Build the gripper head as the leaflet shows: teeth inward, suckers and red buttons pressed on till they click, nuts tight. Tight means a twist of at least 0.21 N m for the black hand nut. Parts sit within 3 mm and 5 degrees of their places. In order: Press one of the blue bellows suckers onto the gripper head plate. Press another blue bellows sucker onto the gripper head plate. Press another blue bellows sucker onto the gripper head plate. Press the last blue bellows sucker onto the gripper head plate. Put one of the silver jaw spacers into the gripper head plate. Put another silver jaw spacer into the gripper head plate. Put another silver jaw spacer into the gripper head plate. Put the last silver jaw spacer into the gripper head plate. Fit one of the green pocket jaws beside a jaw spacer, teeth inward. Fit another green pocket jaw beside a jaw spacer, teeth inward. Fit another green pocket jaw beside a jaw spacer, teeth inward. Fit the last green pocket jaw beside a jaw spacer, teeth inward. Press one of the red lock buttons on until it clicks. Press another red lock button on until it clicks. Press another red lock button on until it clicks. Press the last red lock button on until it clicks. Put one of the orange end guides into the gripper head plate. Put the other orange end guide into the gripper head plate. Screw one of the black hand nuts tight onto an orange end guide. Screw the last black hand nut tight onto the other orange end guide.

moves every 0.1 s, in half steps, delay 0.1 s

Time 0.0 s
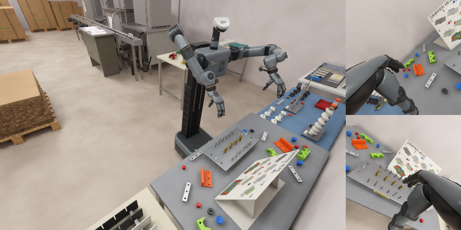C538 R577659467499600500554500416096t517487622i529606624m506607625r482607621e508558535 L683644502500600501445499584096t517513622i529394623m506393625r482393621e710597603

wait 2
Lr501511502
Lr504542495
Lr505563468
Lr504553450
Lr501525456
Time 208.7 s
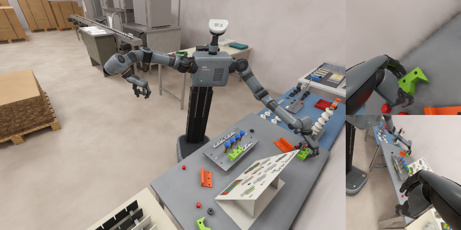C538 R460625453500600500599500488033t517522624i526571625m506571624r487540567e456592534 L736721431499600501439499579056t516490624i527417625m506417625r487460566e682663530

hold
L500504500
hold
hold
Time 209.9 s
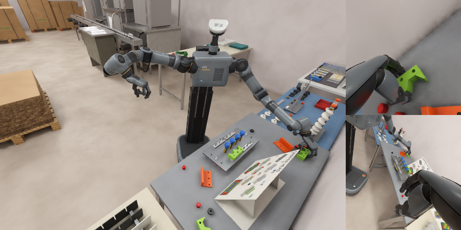C538 R460625453500600500599500488033t517522624i526571625m506571624r487540567e456592534 L736723431499600501439499579042t516484624i526426625m506426625r487460566e682663529

Lt502482497i499507499m500507498r500499498
Lt503469492i499512497m500511496r500500497
Lt503469491i499514497m500513495
L500498500t503469491i499517496m500516495r500500497
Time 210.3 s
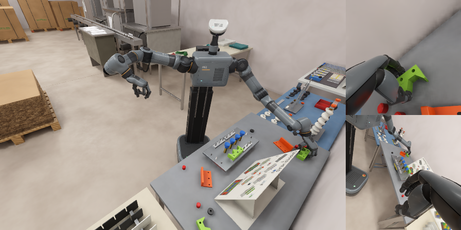C538 R460625453500600500599500488033t517522624i526571625m506571624r487540567e456592534 L736723431499600501439499579038t517480623i526425624m506426624r487460564e682663529

L500494500r500500497
L500486500
L500476502r500500497
L500458502
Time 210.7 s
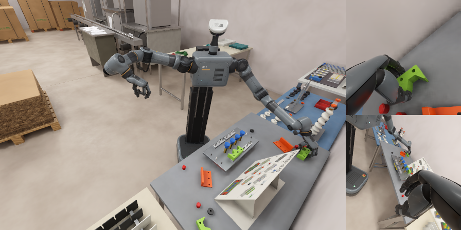C538 R460625453500600500599500488033t517522624i526571625m506571624r487540567e456592534 L736720431499600501439499579038t517480623i526426624m506426624r487460561e682663530

L500444500
L500460500t503469491r500499498
L500486500
hold
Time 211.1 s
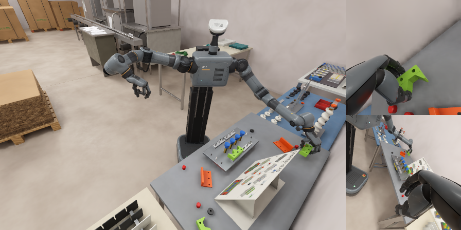C538 R459625453500600500599500488033t517522624i526571625m506571624r487540567e456592534 L736713431499600501439499579038t516480623i526426624m506426624r487459558e684662531

Lr500499498
L498494500
L488474502
L474454501
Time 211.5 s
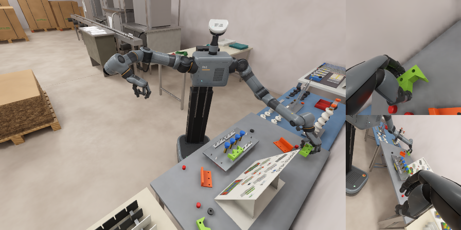C538 R460625453500600500599500488033t517522624i526571625m506571624r487540567e456592534 L734709431499600501439499579038t516480623i526426624m506426624r486458556e684662532

L448444503
L422446504
L404452506e494514522
L396456506e492514518
